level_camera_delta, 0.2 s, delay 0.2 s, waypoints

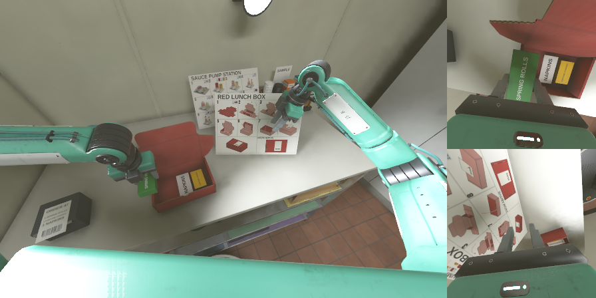R 206 373 473, -27 95 13, -4 13 -99, 34. L -263 439 269, -8 98 18, 93 1 36, 54. Base. Head 3 47. Camera 599, 0 74 68, 100 0 0

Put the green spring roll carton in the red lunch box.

R500500500500500500501 L529533517505500501497 B500500500
